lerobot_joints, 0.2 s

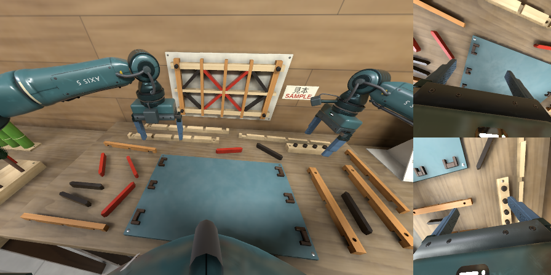R joints 85 65 -76 85 -85 97 -64, 483 -397 114, -1 13 -99, 100 -10 -2, 110. L joints 102 37 -91 98 -79 95 -118, 465 145 156, 0 0 -100, 0 -100 0, 110. Torso joints 324. Base. Head 0 40. Camera 114 0 442, 77 0 -64, 0 -100 0
{"right_j1.pos": 85.5, "right_j2.pos": 65.1, "right_j3.pos": -76.2, "right_j4.pos": 84.6, "right_j5.pos": -85.4, "right_j6.pos": 97.2, "right_j7.pos": -64.3, "right_grip.pos": 100, "left_j1.pos": 102.1, "left_j2.pos": 36.5, "left_j3.pos": -90.8, "left_j4.pos": 97.6, "left_j5.pos": -79.5, "left_j6.pos": 95.0, "left_j7.pos": -118.5, "left_grip.pos": 100, "t1.pos": 324.3, "forward.pos": 0.0, "left.pos": 0.0, "turn_left.pos": 0.0, "pan.pos": -0.1, "tilt.pos": 40.0}

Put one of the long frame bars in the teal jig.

{"right_j1.pos": 90.9, "right_j2.pos": 62.3, "right_j3.pos": -81.8, "right_j4.pos": 83.3, "right_j5.pos": -86.5, "right_j6.pos": 97.9, "right_j7.pos": -61.3, "right_grip.pos": 100, "left_j1.pos": 102.2, "left_j2.pos": 36.6, "left_j3.pos": -90.8, "left_j4.pos": 97.6, "left_j5.pos": -79.4, "left_j6.pos": 95.1, "left_j7.pos": -118.5, "left_grip.pos": 100, "t1.pos": 323.4, "forward.pos": 0.0, "left.pos": 0.0, "turn_left.pos": 0.0, "pan.pos": -0.2, "tilt.pos": 39.9}
